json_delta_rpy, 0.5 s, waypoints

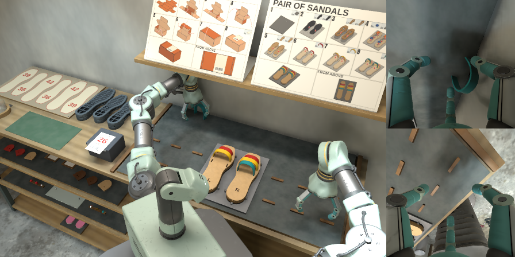R 518 -61 118, 0 0 -100, -74 -67 0, 93, tips 0 -55 147, 48 28 147, -47 27 147. L 468 652 55, 12 3 -99, 30 95 6, 88, tips 0 52 147, 45 -26 147, -45 -26 147. Base. Camera -174 -482 1076, 37 66 -65, 86 -50 -2

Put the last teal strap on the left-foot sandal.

{"right": {"position": {"x": 0.4, "y": -0.1, "z": -0.2}, "thumb": {"thumb_x": 0.0, "thumb_y": -0.2, "thumb_z": 0.0}, "index": {"index_x": 0.1, "index_y": 0.0, "index_z": -0.1}, "middle": {"middle_x": -0.3, "middle_y": 0.3, "middle_z": 0.0}}, "left": {"position": {"x": 10.7, "y": 3.0, "z": -7.4}, "thumb": {"thumb_x": 0.0, "thumb_y": 0.2, "thumb_z": 0.0}, "index": {"index_x": 0.4, "index_y": -0.1, "index_z": 0.0}, "middle": {"middle_x": -0.6, "middle_y": 0.3, "middle_z": 0.0}}}
